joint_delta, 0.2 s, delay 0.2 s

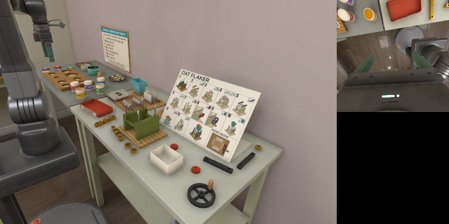R joints -75 3 95 0 83 75, 207 293 1171, 0 0 -100, 0 -100 0, 110. Torso joints 477. Base. Camera 30 -892 1431, 55 69 -47, 79 -61 2

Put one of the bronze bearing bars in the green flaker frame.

R498503498500500502500 B551414526
